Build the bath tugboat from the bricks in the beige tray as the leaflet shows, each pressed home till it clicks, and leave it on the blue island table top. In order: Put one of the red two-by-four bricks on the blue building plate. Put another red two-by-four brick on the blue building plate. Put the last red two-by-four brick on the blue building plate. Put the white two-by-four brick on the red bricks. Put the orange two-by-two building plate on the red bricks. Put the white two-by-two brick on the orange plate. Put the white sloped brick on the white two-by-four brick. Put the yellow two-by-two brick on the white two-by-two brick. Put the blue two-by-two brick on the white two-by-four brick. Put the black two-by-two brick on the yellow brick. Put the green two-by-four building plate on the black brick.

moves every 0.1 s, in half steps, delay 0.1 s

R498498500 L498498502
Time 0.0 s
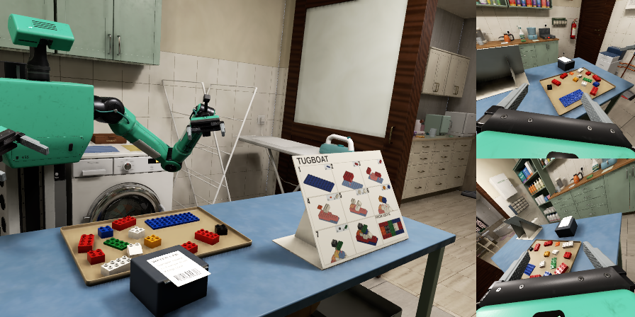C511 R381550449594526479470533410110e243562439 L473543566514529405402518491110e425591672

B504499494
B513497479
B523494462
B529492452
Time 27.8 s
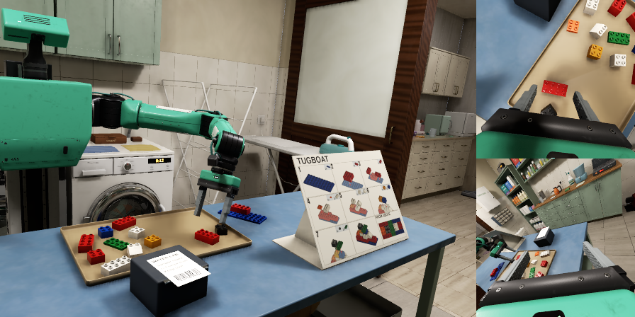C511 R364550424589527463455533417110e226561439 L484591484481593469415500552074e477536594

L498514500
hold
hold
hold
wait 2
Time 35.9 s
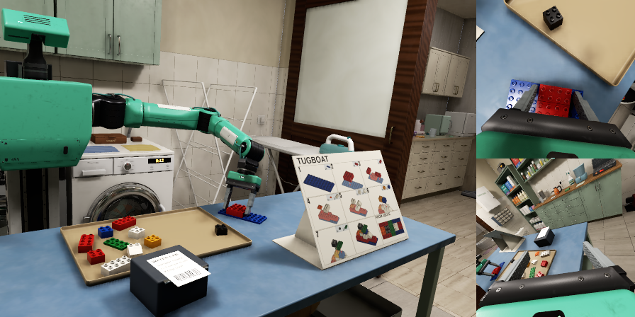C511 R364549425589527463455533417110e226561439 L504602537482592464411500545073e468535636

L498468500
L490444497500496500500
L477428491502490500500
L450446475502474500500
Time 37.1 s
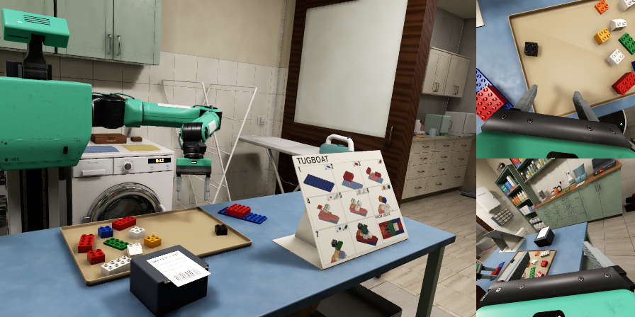C511 R364550424589527462455533417110e226561439 L466589518509593464403500477073e470533632

L405500454502448502500
L405500456502448502500e526506380
L405500458502450502500
L403500458500450502500
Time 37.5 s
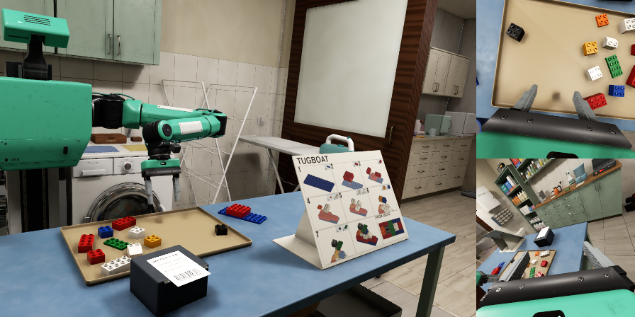C511 R364550424589527462455533417110e226562439 L446589508521594472419500442073e476536610

L403500458500450502500
L409504460502452504500
L422510465502458504500
L453520481500474502500
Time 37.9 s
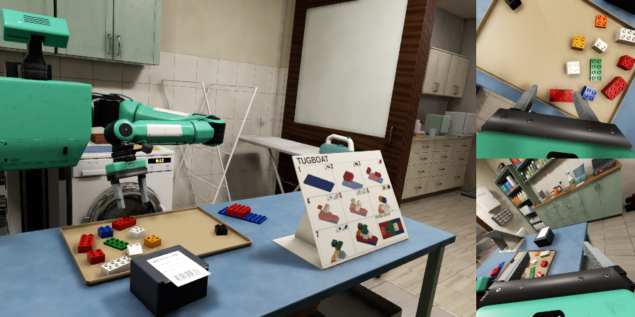C511 R364550424589527462455533417110e226562439 L426590499527594482445500417073e476539579

L482524495
L496516504
hold
L500498502500500500500
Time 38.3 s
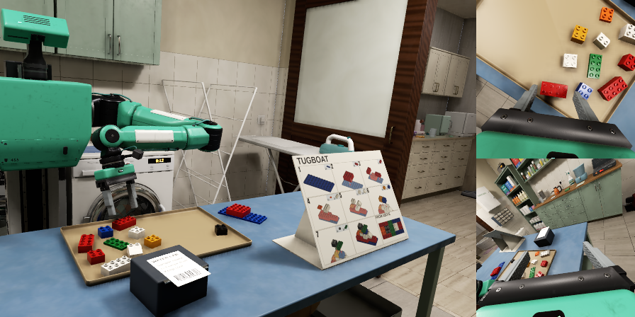C511 R364550424589527463455533417110e226561439 L422594497529594484451500413073e473543569

L500498500
hold
hold
hold
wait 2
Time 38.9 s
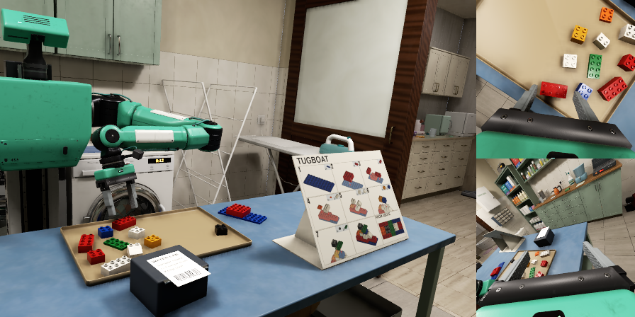C511 R364550424589527463455533417110e226562439 L422594497529594484451500413073e473543569

hold
L500500504
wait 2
L500498502
hold
L500500502
L500508504e502498504
L502518504
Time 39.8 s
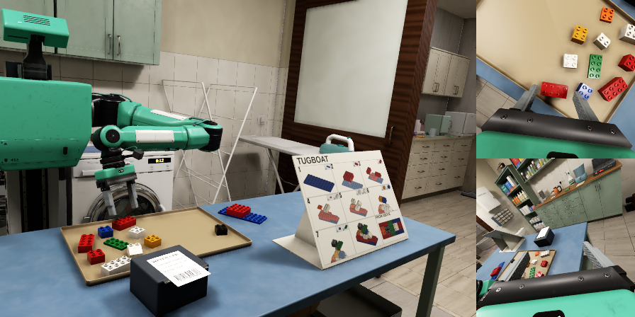C511 R364550424589527463455533417110e226562439 L422594497529594484451500413073e474543570

L502528504
L500534502
L500528502
L500520502
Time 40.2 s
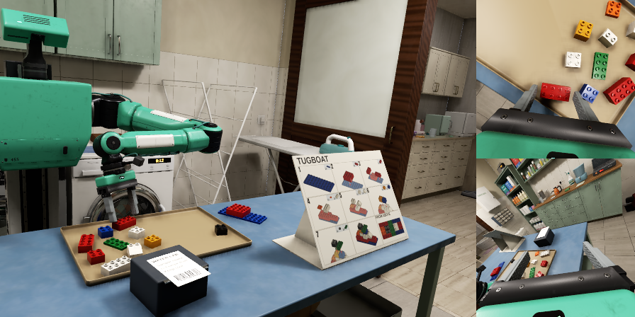C511 R364550424589527463455533417110e226561439 L422600497529595484451500413073e473545570

hold
hold
L498498502500500500460
L500500502500500500460
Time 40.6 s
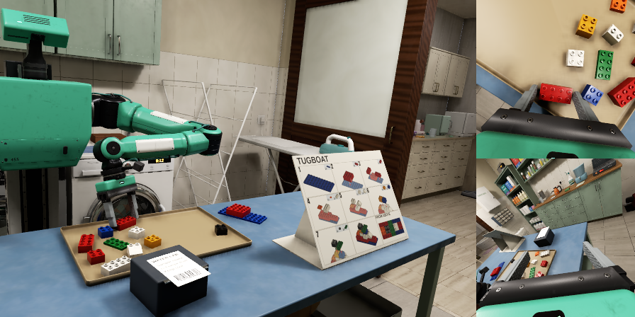C511 R364550424589527463455533417110e226561439 L423603497529594484451500413073e473547571

L500500502500500500460
L500500502500500500490
L500498502500500500490
L500488502500500500490
L500474504
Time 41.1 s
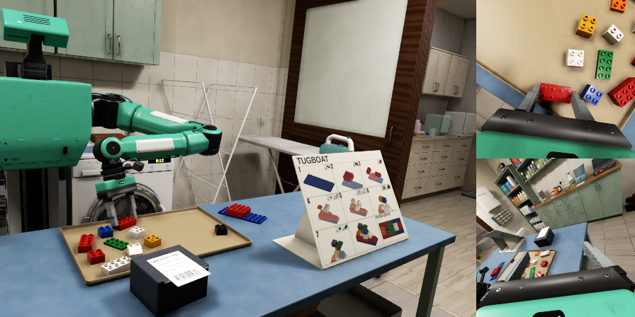C511 R364550424589527463455533417110e226561439 L423603497529595484451500413062e473547571

L509452509
L521440517
L546454533e516470561
L571480550e516476593
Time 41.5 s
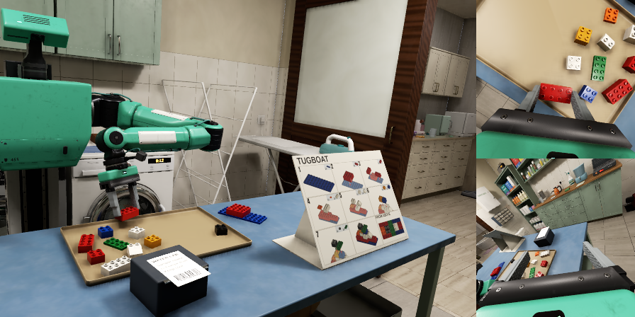C511 R364550424589527463455533417110e226561439 L425594499529595484451500413062e474542573

L584494559500498500500e513484613
L584496561e505486612
L584496559
L582498559500498498500
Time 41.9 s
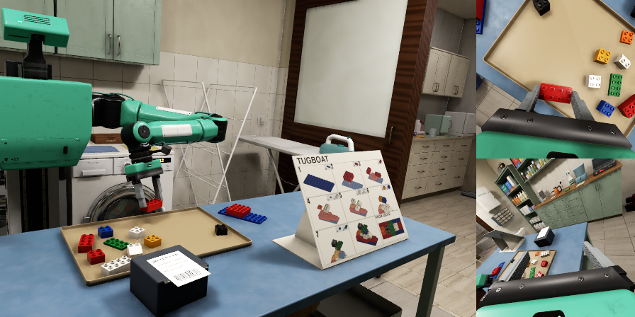C511 R364550424589527463455533417110e226561439 L442591510528595484452500412062e477538596

L584498559
L584498559500498500500
L582498559500498500500
L582496557
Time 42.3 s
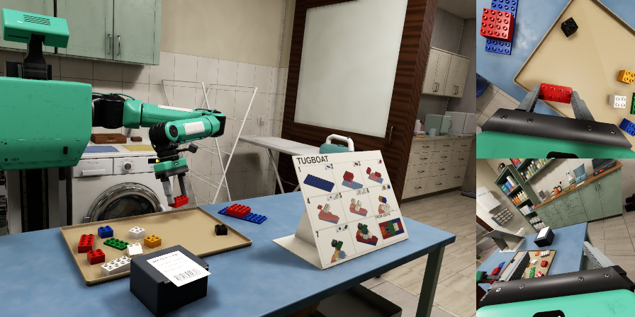C511 R364550424589527463455533417110e226561439 L460591523529595485453500412062e474536619

L582496557
L582498559500498500500
L582498559
L582498557
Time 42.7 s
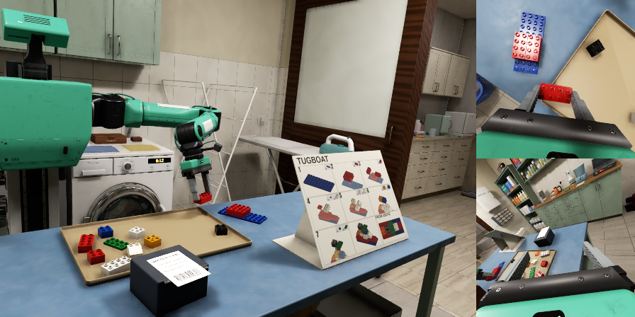C511 R364550424589527463455533417110e226561439 L478591535529595485454500411062e468534636

L573502551500498498500
L561508544
L536516526
L511520509
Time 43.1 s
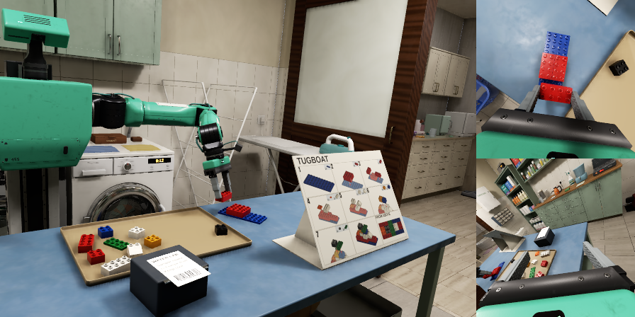C511 R364550425589527463455533417110e226561439 L495592546529594485454500411062e463532645

L500514502
hold
L496498500
hold
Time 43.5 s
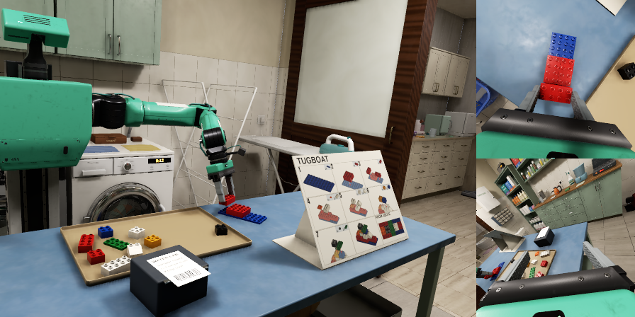C511 R364550424589527463455533417110e226561439 L496595547530594485454500411062e463532646

hold
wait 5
L498496500
hold
L498498500
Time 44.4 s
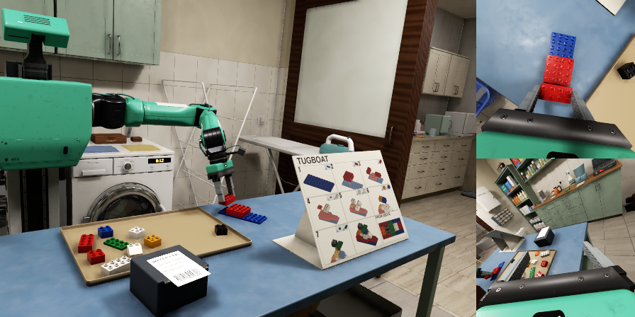C511 R364550424589527463455533417110e226561439 L496595547530594485455500411062e463532646

hold
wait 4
L496502502500500502500
L496508502
L498516502
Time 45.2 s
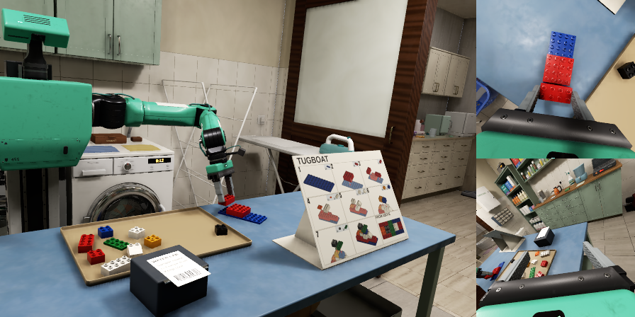C511 R364550424589527463455533417110e226561439 L496596547529595485455500411062e463532646

L500520500
L500516500
L500510500
L500506500
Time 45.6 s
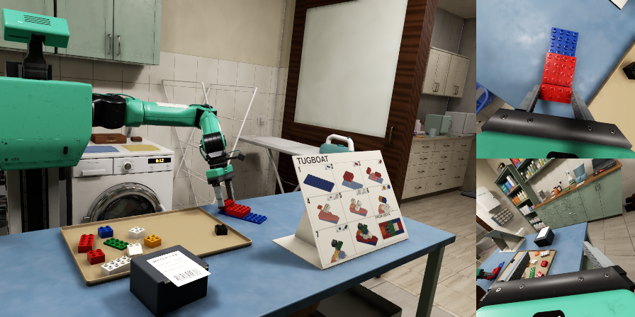C511 R364550424589527463455533417110e226561439 L496600547529595485455500411062e463533645

L500504500
L498504500
L498506502
L498508502
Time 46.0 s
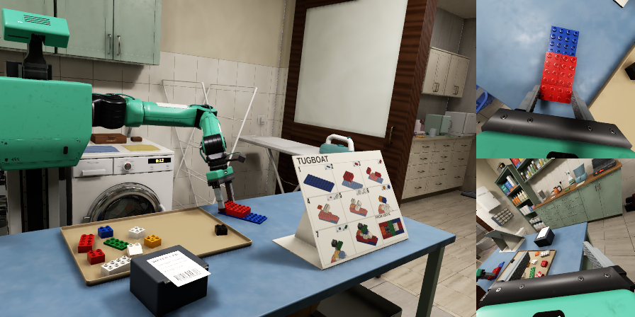C511 R364550424589527463455533417110e226561439 L496601547529595485455500411062e464533645

L498510502
L498512502
hold
L498512502502500504500
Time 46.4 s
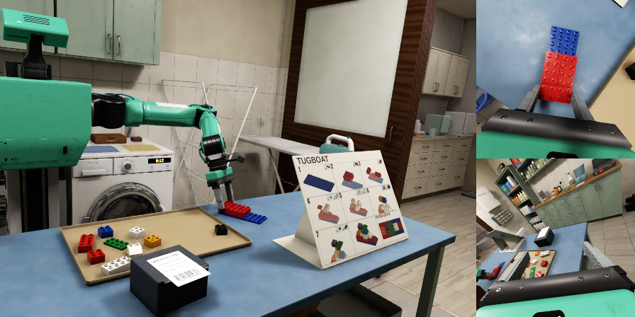C511 R363550424589526463455533417110e226561439 L496601547530594485455500411062e464533645

hold
hold
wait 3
L498518502
L498522502
